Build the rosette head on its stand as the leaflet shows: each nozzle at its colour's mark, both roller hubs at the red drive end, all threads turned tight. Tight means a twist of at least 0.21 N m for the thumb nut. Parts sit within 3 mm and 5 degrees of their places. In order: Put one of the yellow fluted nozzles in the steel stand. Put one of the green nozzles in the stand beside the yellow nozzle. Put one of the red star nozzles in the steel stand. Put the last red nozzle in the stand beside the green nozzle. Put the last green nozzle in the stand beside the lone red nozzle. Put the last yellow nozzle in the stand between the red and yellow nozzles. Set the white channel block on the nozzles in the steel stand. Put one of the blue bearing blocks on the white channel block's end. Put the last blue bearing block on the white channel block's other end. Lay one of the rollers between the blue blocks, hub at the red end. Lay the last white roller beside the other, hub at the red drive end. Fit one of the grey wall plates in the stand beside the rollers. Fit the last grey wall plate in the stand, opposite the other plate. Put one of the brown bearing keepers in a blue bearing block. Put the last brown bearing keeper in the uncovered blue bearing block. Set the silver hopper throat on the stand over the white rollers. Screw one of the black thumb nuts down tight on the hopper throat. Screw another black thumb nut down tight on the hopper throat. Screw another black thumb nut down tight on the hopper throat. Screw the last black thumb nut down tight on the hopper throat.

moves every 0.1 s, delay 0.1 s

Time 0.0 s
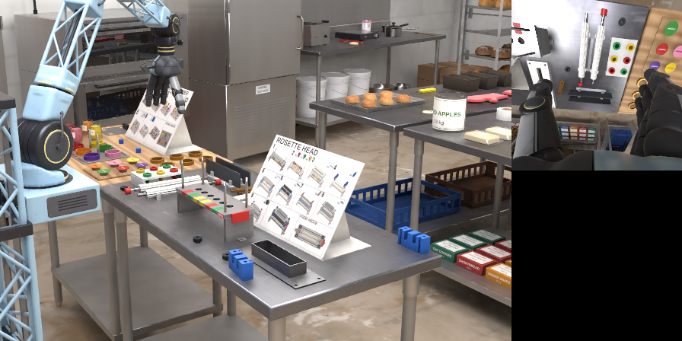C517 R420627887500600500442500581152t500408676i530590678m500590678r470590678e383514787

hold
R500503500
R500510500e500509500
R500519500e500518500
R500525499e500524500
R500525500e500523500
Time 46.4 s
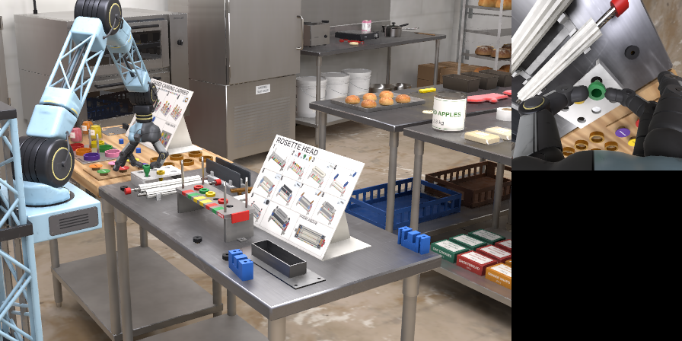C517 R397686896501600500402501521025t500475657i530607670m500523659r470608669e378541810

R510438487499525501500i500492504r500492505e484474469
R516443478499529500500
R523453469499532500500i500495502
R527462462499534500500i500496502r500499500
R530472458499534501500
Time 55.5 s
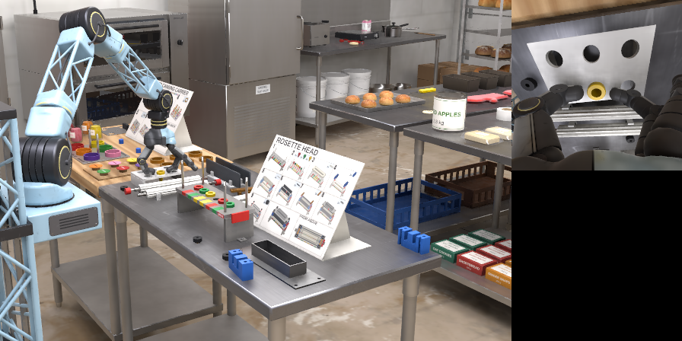C517 R409696904500600500592500539041t500466658i530624657m500531660r470625657e363553826

hold
Rt500504500m500497501
Rt500508500m500494501
Rt500511500m500490500
Rt500511500m500489500
Rt500504498i500497503m500492497r500497503
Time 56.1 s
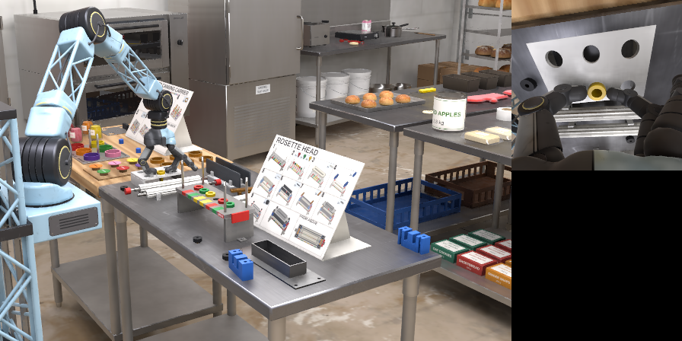C517 R409696904500600500592500539027t500474658i530624657m500525660r470625657e363554826

Rt500508495i500495504m500484491r500493506
Rt500512492i500493506m500476485r500493506
Ri500492506m500477487r500492506
R500494499t500515493i500492506m500476488r500492506
R500484500i500492506r500492506
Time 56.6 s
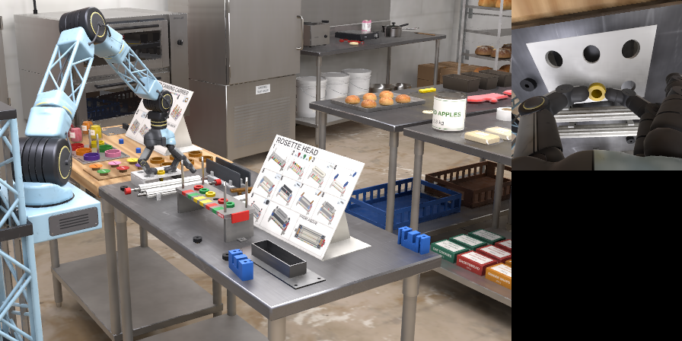C517 R409696904500600500592500539024t500475656i530617663m500523658r470617663e363554826

R501471498i500492505r500492505
R502459496i500492505r500492505
R508452486i500492505r500492505
R516449471499499500500i500492505r500492505
R524453457499498500500i500492505r500492505
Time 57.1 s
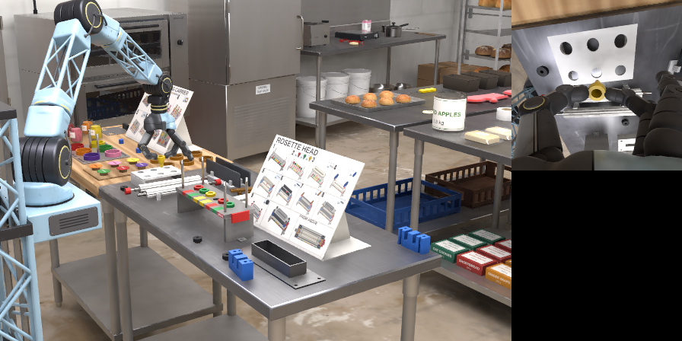C517 R412676898500600500592500539024t500475657i530604672m500523659r470604672e363542815

R528457450499498500500i500491504r500494503e504467459
R530463446499498500500e505470459
R532467443499498500500e507473459
R533471441499497500500i500499501r500497501e508475459
R534473440499497500500e508478459
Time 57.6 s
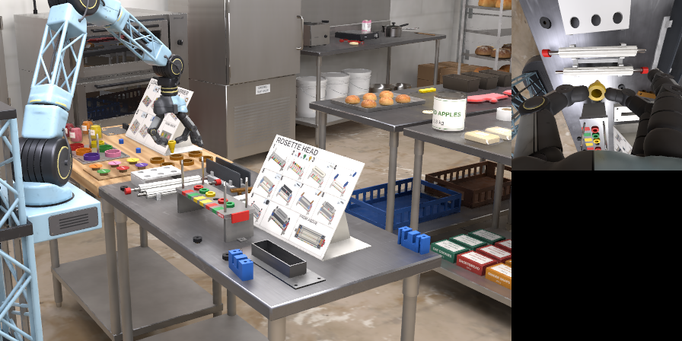C517 R425659874501600501591499542024t500475657i530595676m500523659r470597675e365529797

R533476440499497500500e508481461
R534479439499498500500e507484462
R535482438499497500500e507486465
R535484438e507488468
R535488438499497500500e507490471
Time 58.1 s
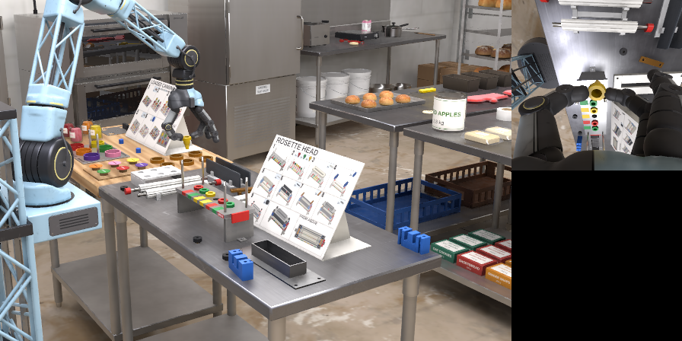C517 R443647840500600501588499547024t500475657i530595676m500523659r470595676e368518773

R535493437499497500500e507493475
R535501437
R535508438499498500500
R533521442499498500500
R529535448499498500500
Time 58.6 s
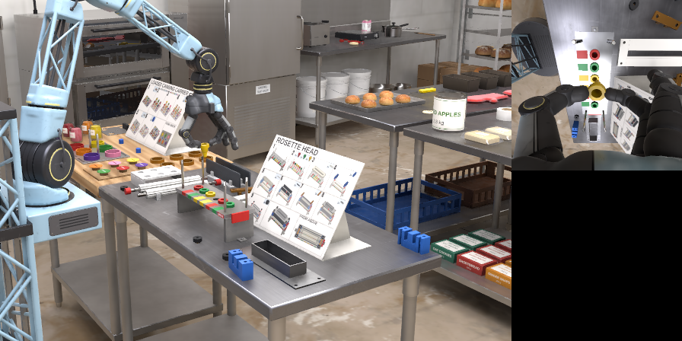C517 R460649809500600501586500551024t500475657i530595676m500523659r470595676e374516764

R522547460499498500500
R515553474
R508548486499499499500
R503537494
R501521498500499499500
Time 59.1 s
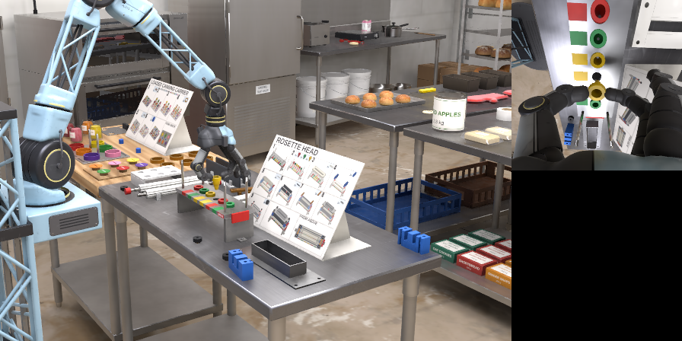C517 R467672796499600499585501553024t500475657i530595676m500523659r470595676e387522772

R500509500
hold
hold
hold
R500506500
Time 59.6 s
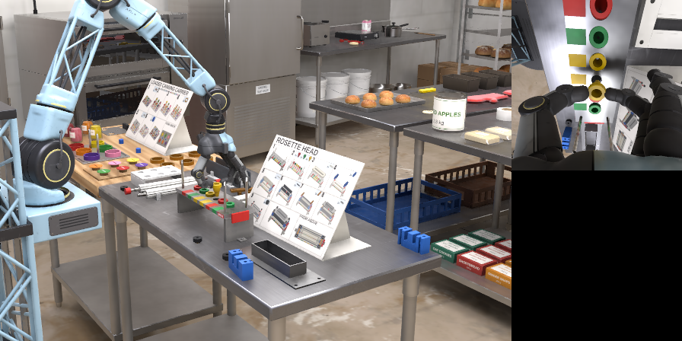C517 R467674796500600500584500554024t500475657i530595676m500523659r470595676e388523773

R499513500
R499520500
R500521500
R500517500
R500511500t500511494m500481491
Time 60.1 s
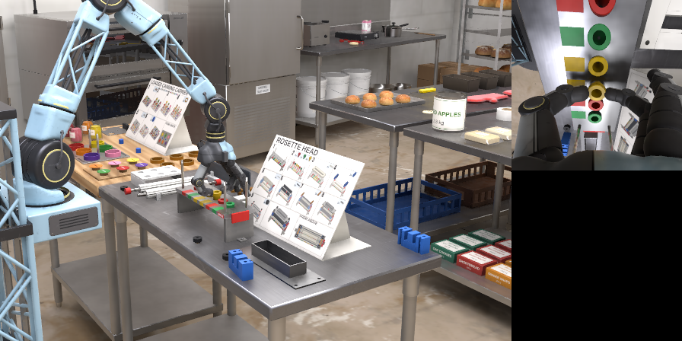C517 R466683796500600499584501554024t500475657i530595676m500523659r470595676e393526777

R500505500t500504498m500493497
R500503500t500499500m500500501
Rm500501500
Rt500499500
Rt500499500m500500499
